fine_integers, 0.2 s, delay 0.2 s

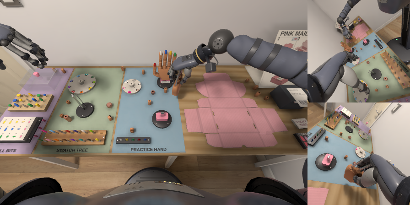R 525 -110 160, 0 0 -100, 26 96 0, 19, tips 15 30 124, 20 65 125, 4 64 125, -13 61 122, -28 62 110. L 440 410 324, 0 0 -100, -9 100 0, 96, tips 15 12 123, 21 -106 124, 4 -106 125, -13 -107 122, -28 -104 102. Base. Head 0 56. Camera 121 0 588, 56 0 -83, 0 -100 0
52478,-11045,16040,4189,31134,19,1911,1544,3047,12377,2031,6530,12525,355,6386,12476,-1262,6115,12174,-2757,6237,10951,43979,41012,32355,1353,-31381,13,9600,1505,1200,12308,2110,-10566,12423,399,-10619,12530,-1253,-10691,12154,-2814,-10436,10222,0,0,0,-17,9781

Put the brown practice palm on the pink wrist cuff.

49203,-8891,16337,-5097,30986,42,409,1493,4458,11965,2014,5673,12300,381,6048,12357,-1189,5808,12033,-2751,6233,10953,43984,41016,32339,1344,-31384,14,9600,1503,1196,12309,2112,-10564,12424,399,-10617,12530,-1257,-10692,12154,-2816,-10435,10223,2,0,1,-15,9776
